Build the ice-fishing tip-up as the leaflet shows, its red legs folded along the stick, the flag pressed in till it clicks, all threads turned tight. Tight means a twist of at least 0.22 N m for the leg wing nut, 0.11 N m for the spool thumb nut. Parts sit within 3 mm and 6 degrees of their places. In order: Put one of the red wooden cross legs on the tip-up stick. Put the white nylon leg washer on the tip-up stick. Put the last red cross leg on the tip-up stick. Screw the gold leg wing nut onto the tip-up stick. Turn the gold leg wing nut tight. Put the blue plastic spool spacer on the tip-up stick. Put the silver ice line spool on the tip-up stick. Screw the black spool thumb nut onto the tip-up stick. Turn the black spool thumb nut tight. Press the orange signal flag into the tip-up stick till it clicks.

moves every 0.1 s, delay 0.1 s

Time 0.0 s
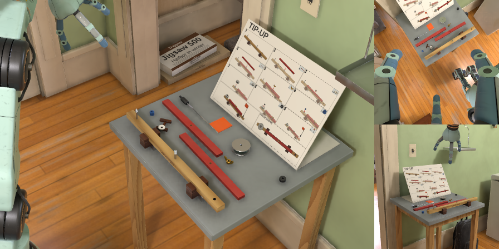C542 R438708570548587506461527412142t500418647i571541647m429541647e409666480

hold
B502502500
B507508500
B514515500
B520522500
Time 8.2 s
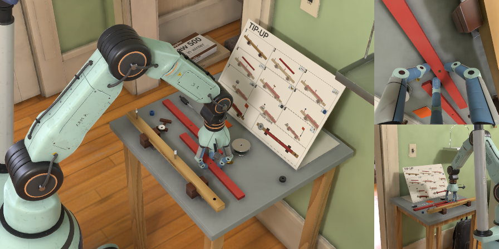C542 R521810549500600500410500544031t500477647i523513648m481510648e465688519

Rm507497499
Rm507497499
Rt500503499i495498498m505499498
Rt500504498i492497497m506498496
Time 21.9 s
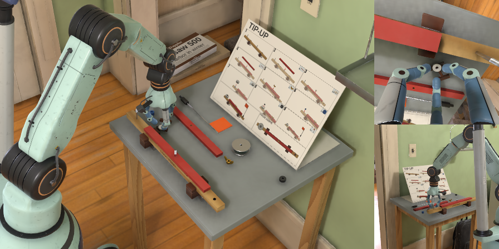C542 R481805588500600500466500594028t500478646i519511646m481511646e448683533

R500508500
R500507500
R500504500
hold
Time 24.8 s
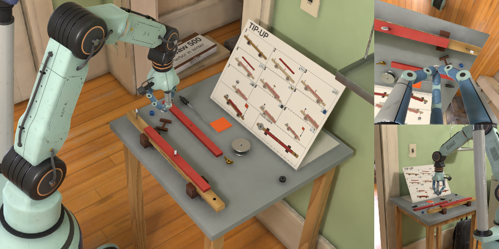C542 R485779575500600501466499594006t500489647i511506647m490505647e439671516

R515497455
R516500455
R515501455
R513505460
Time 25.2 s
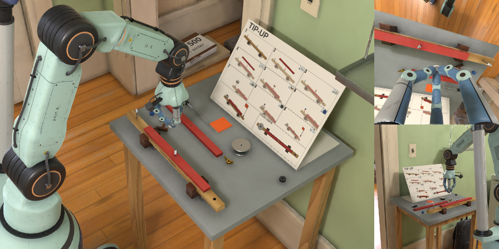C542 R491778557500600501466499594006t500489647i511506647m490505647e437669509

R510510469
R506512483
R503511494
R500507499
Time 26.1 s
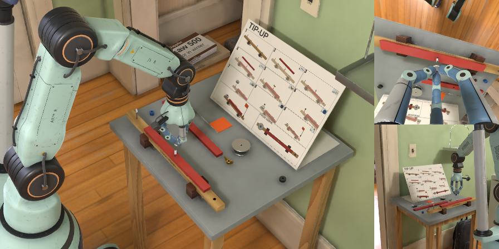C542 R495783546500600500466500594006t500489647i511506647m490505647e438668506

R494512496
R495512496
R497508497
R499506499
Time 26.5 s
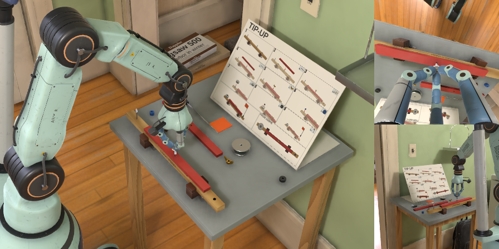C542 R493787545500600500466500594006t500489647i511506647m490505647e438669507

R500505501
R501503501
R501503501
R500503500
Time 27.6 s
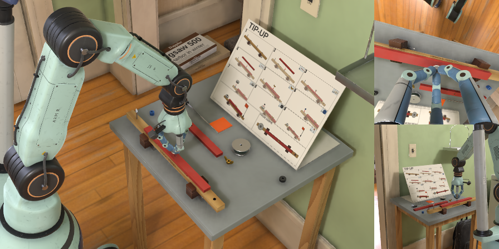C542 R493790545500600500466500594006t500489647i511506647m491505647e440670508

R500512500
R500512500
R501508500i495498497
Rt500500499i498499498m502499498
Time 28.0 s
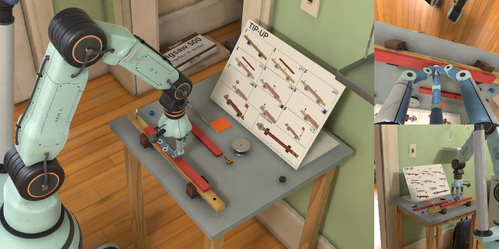C542 R493794545500600500466500594006t500489647i511505647m491505647e442671509

Rt500495500i502502499m497502499
Rt500492500i506504500m493504500
Rt500492500m492505500
hold
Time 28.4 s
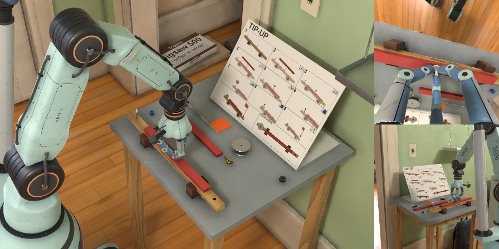C542 R493795545500600500466500594015t500484647i513508646m487507646e442671510

Rt500498500m497502500
hold
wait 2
R500488501t500488500i511506500m490506500
R500477503500499500500i511507500
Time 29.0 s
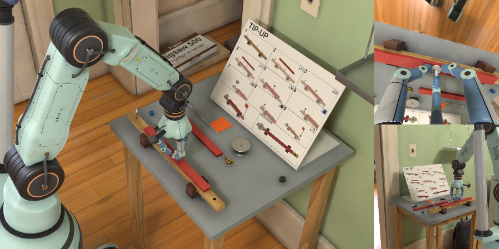C542 R493795545500600500466500594023t500480646i517509647m483510646e442671510

R503474513500496500500m491506500
R507477525500491500500t500496500
R511486535500487500500
R512496540500484501500
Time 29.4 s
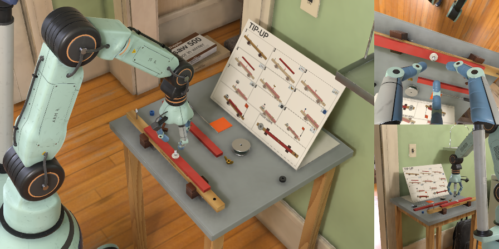C542 R495784551501600500460500592046t500469647i527516647m473516646e439669509

R513500542500483501500
R513501542500483500500
R512501542501483499500
R512502542501483500500
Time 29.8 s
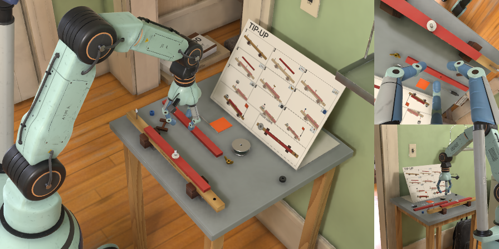C542 R501783571500600499435500576048t500468647i528516647m473516646e448677521

R512506540501483500500
R511514537501483500500
R508526527501483500500
R505535517500484499500
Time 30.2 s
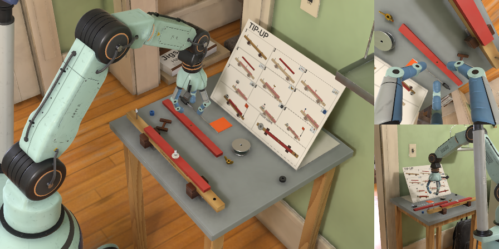C542 R506788588499600500418500557048t500468647i528516647m473516646e455686532

R502537508501488499500
R500534502501492500500
R500525499
R500516499
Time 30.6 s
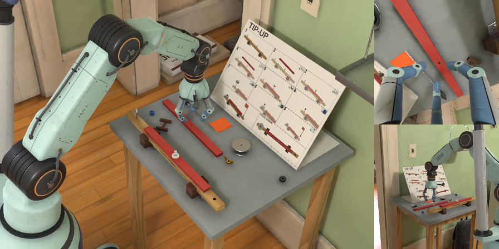C542 R507802591499600500410500543048t500468647i528516647m473516646e459692537

R500508499
hold
hold
hold
hold
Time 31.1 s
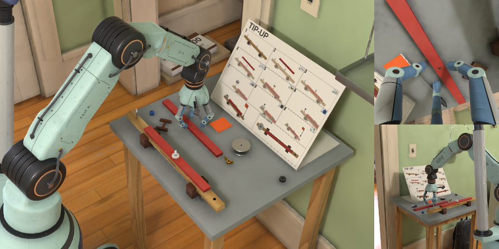C542 R507806591500600500410500543048t500468647i528516647m473516646e460694538

R500505500
R499510500500500499500
R500510500
R500507500
hold
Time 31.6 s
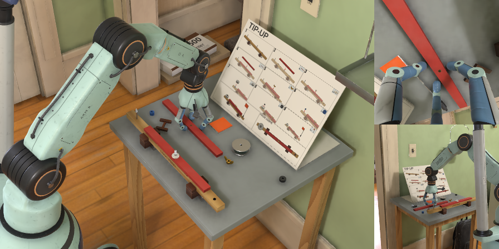C542 R507809591500600500410500543048t500468647i528516647m473516646e461695539

hold
Rt500505500i495497500m504497500
hold
Rt500505500
Rt500505500i495497500m504498500
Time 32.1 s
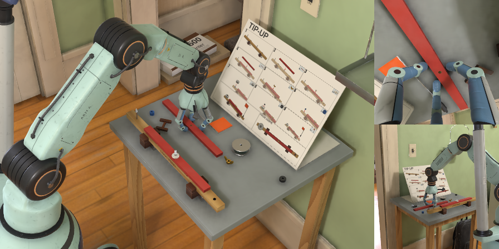C542 R507810591500600500410500543040t500472647i524514647m476514646e461695539

Rt500505500i495497500m504498500
Rt500505500i495497500m504498500
Rt500500499i500499499m504498500
Rt500499500m504498500
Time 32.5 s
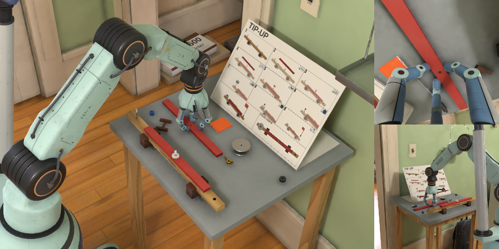C542 R507810591500600500410500543033t500477647i522513648m479512647e461695538

Rm505497500
Rm505497500
Ri499500500m505497500
R500501500t500504499i495498499m504498498
Ri494498498m504499497
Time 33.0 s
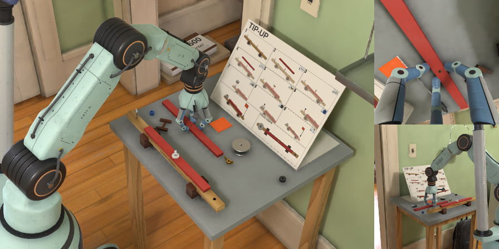C542 R507810591500600500410500543032t500475647i524513647m482509647e461695538

R500498500
R500493500t500502499
R500486500m503500499
R500479500
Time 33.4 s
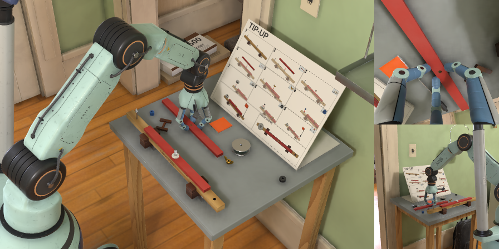C542 R507809591500600500410500543028t500478646i523513647m483508645e460694538

R500467500
R499457497
R497454488500499500500
R494459478
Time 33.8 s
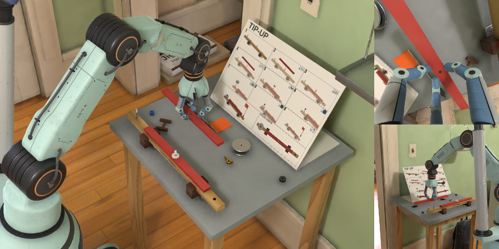C542 R506795590501600500410501543028t500478646i523513647m483508646e456688534

R491470466500499501500
R489483457499499501500
R488492453499499500500
R487497452
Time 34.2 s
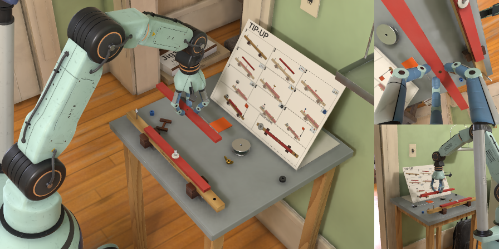C542 R502781574501600500409500541028t500478646i523513647m483508646e447675519

R487500451500499501500
R488501453499498501500
R489505458
R491510467
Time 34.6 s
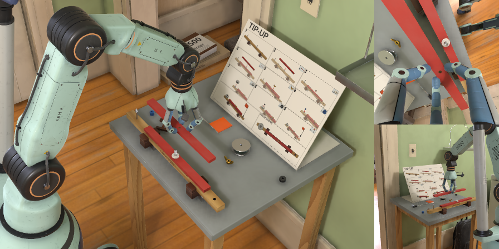C542 R497781555500600501408500540028t500478646i523513647m483508646e440670510

R495512481
R498511493
R500507499
hold
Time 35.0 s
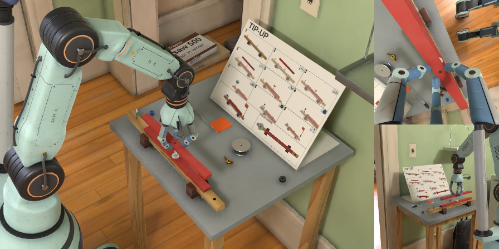C542 R494786546500600500408500539028t500478646i523513647m483508646e439669507

R500500500
hold
hold
R500504499
R500508498
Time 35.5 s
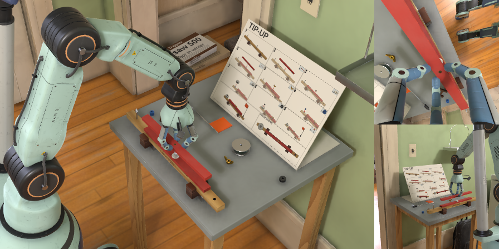C542 R494787546500600500408500539028t500478646i523513647m483508646e439669507

R500508499
R500505501
R500504502
R500503501
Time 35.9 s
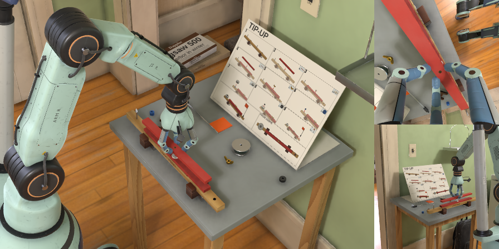C542 R494789546500600500408500539028t500478646i523513647m483508646e440670508

R500503500
R500503499501500500500
hold
hold
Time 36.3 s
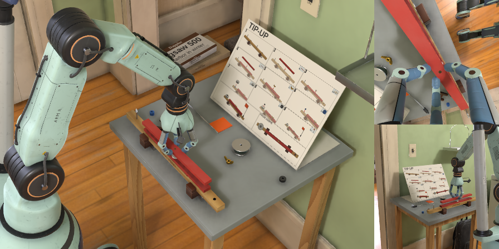C542 R494791546500600500408500539028t500478646i522513647m483508646e441670509

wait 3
R500505500
R500510500
R500509500
R500506500
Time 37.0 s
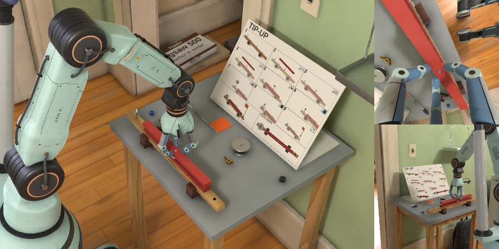C542 R494793546500600500408500539028t500478646i522513647m483508646e442671509

Rt500498500i498499499m500502500
Rt500494501i502501500m494505501
Rt500491501i505503500m490507501
Rt500491501m490507501
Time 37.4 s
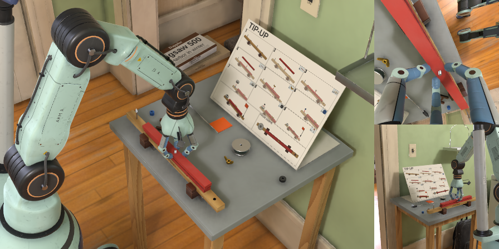C542 R494795546500600500408500539031t500476646i523514647m482509646e443671510

Ri504502500
Rt500498500m497502500
hold
hold
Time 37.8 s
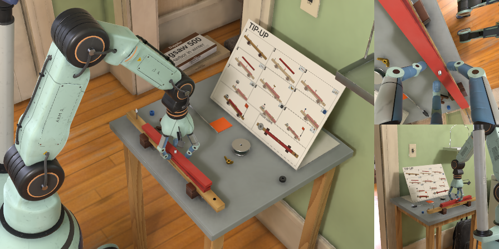C542 R494795546500600500408500539048t500468647i528516647m472516647e443671510

hold
R500487500
R504475501
R518474503500499500500
R534480505500497500500t500506500i496497500m505498500
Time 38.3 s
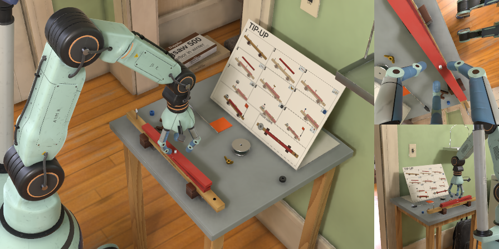C542 R496787546500600500408500539048t500468647i528516647m472516647e441670508

R546489507500495500500
R550497507500495500500t500506500i496498500m505497500
R552502507500495500500t500502500i499500500m501499500
R551506508500494499500t500506498i493496498m506496498
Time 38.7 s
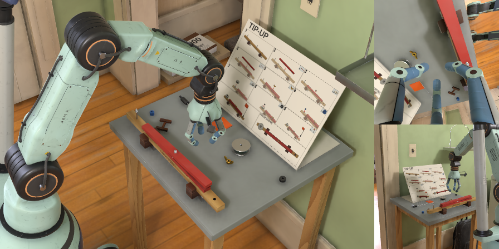C542 R516783549499600500406499533038t500474647i524514647m477514647e449675512

R543519507500494499500t500501500i497499500m501499500
R533532505500495499500i498499500
R518539503500496499500
R505538501500497499500
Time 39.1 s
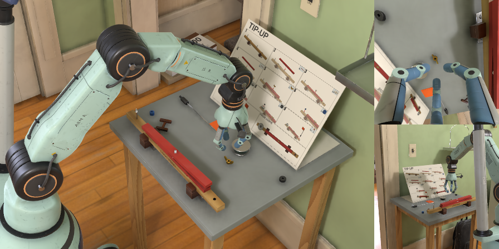C542 R533793551499600500403499525033t500476647i521512646m479512646e465687518

R500530500
R500519500
R500509500
hold
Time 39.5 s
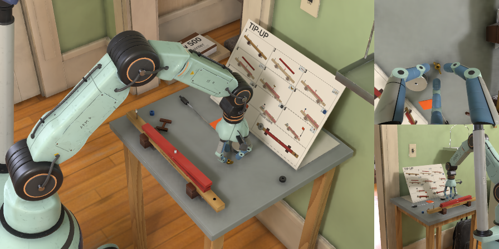C542 R534805551500600500403500523033t500476647i521512646m478512647e470692520

hold
hold
hold
R500507500500501500500
R499514500500502500500
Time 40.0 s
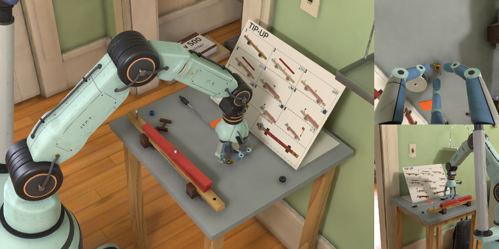C542 R534806551500600500403500524033t500476647i521512646m478512647e470693520

R499513500
R500509500
hold
hold
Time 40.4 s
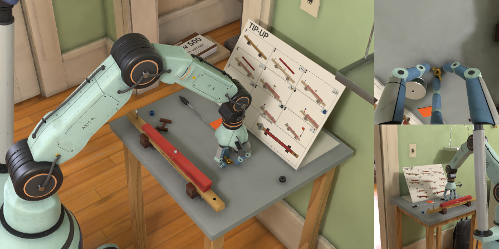C542 R534810551500600500403500525033t500476647i521512646m479512647e472695521

Rt500505500i496498500m504498500
hold
Rt500506500m504498500
Rt500506500i496498500m504497500
R500501500t500505500i496498500m504497500
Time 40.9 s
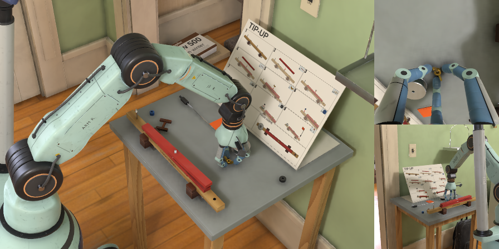C542 R534810551500600500403500525023t500482647i517510646m483510647e472695521

Rt500506500i496498500m504497500
Rt500505500i496497500m505498500
Rt500505500i496497500m505498500
Rt500506500i496497500m505498500
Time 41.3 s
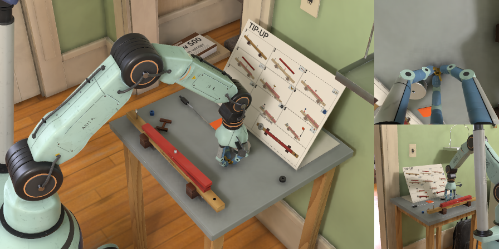C542 R534810551500600500403500525014t500487647i514508647m486508647e472695521

Rt500501500i501500500m505497500
Rt500503498i496498498m504498498
hold
R500501499
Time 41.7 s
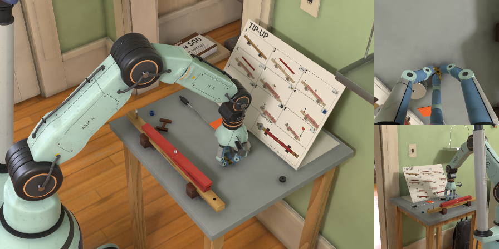C542 R534810551500600500403500525011t500489647i514508647m488507647e472695521

R500498499
R500494500
R500487500
R500480500500501500500
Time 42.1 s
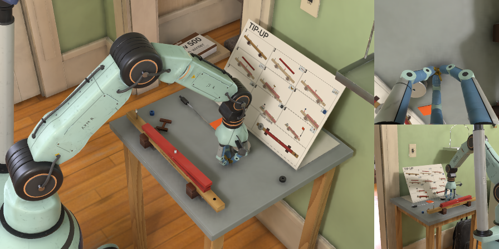C542 R534807551500600500403500525011t500489647i513508647m488507647e471693520

R500468500500502500500
R499458500500504500500
R494453499500505500500
R487455498500505500500
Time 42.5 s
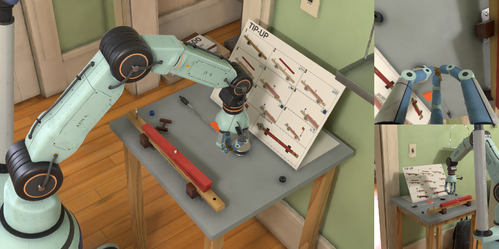C542 R533792551501600500404500529011t500489647i513508647m488507647e466688518

R475463496500506501500
R464474494500506501500
R456485493499506500500
R453494492499505501500
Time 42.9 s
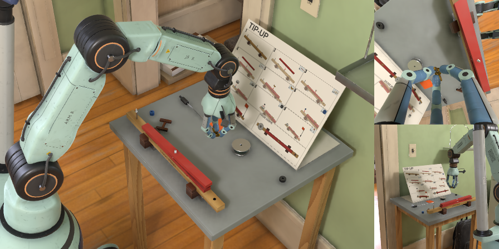C542 R521778549501600500407501537011t500489647i513508647m488507647e454677513

R452498492500505501500
R454501492500506501500
R458506493500505501500
R468510495500503501500
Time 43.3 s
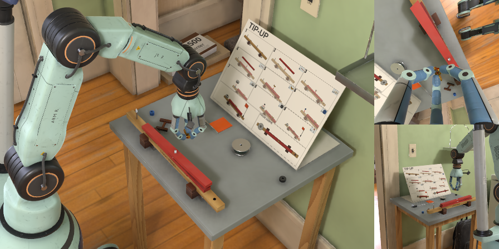C542 R498778545501600500411501546011t500489647i513508647m488507647e437668505

R482512497500502501500
R493512499
R499507500
hold
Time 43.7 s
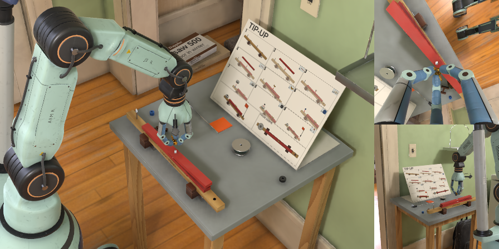C542 R493782545500600500412500548011t500489647i513508647m488507647e435668505

hold
Rt500502499m504499498
R500501500
hold
hold
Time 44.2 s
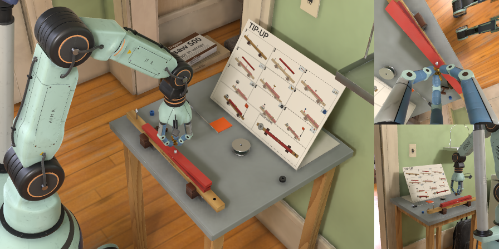C542 R493783545500600500412500547011t500489647i513508647m488507647e436668505

hold
R500507499
R501514498
R502513498
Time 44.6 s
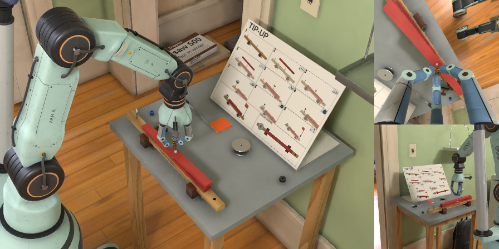C542 R493785544500600500412500547011t500489647i513508647m488507647e437668506

R501509499
R500506500
R500505501
R500504501
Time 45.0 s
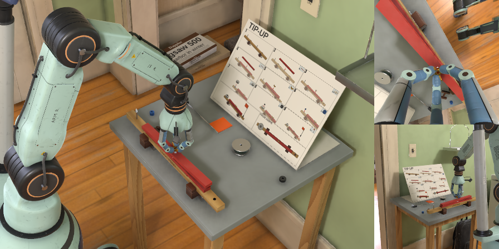C542 R494789544500600500412500547011t500489647i513508647m488507647e439669507

R500503501
R499503501
R500503500
hold
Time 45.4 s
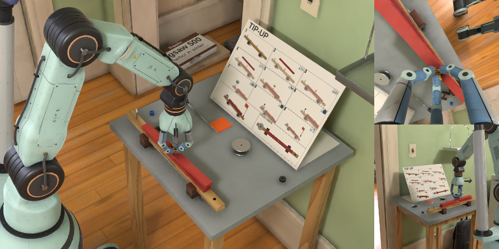C542 R493790544500600500412500547011t500489647i513508647m488507647e440670508

hold
hold
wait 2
R499502500t500503499i494497497m506498498
R500503500500504500500
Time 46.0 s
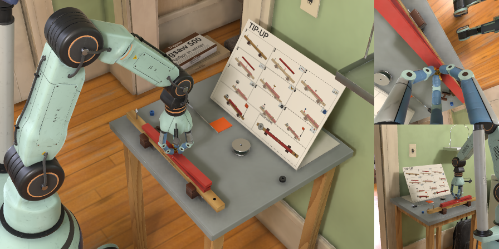C542 R494791544500600500412500547011t500489647i513508647m488507647e440670508

R500502500500523500500
R499501499500544500500m506498497
R499501499500553500500t500504498i493498497
R499501499500555500500i492498497m506497497
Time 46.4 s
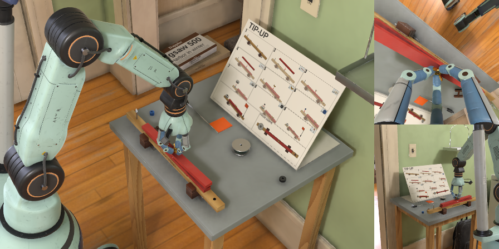C542 R493791544500600500450500586010t500489647i513507646m489507647e440670508

R499501500500555500500
R499501500500555501500
R500501500500555501500
R500501501500554500500
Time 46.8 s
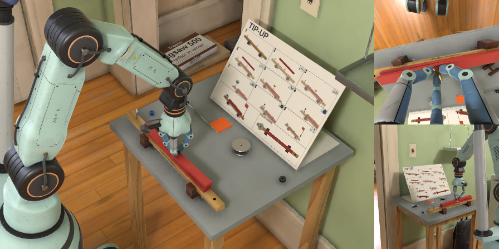C542 R493791544500600500520500598010t500489647i513507647m489507647e440670508

R500500501500555500500
R500500501500555500500
R501501501500555500500
R501501501500555500500
